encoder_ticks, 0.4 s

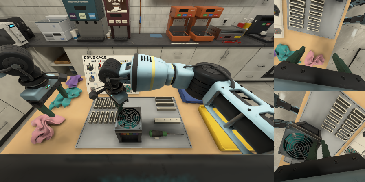R joints 99 -1 -88 87 -93 91 -45, 392 91 189, 0 1 -100, 73 68 1, 15. L joints 137 70 -121 122 -79 86 -42, 366 347 244, 0 1 -100, -100 1 0, 93. Torso joints 501. Base. Head 0 46. Camera 116 0 587, 69 0 -72, 0 -100 0
3175,2037,1043,3038,993,3085,1533,15,3602,2842,667,3435,1144,3028,1570,93,501,0,0,2048,2049,2572

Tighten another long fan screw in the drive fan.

3181,2038,1036,3039,1000,3078,933,15,3602,2842,667,3435,1144,3028,1570,93,501,0,0,2048,2050,2571
